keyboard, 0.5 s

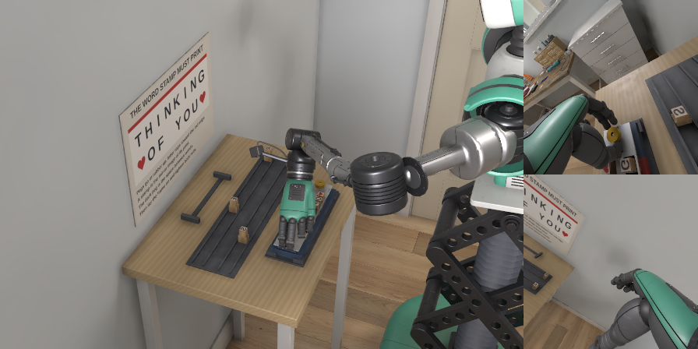R 243 661 1635, 0 100 0, -93 0 38, 96, tips 15 -12 123, 21 106 124, 4 106 125, -13 107 122, -28 104 102. L 60 1050 1154, -1 100 -3, 14 3 99, 29, tips 15 -25 124, 24 -69 125, 7 -69 125, -10 -40 66, -21 -39 60. Base. Camera 1939, 0 60 80, 100 0 0

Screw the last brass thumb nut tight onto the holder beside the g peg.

L> x8 thumb 0 -3 0 index 0 3 0 middle 0 6 0
